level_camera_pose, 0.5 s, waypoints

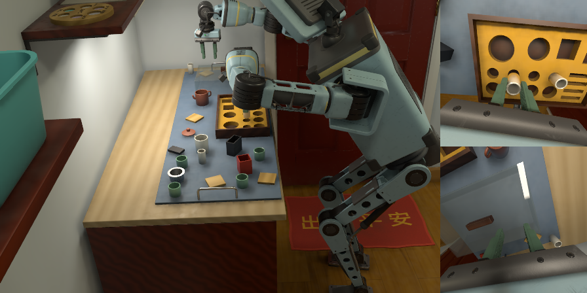R -104 775 2097, 0 100 0, -98 0 18, 42. L 41 839 1677, 1 100 0, 18 0 98, 27. Base. Camera 931, -4 52 86, 100 7 0
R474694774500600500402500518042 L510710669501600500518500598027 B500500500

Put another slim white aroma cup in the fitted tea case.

L510712669501600500518500598000
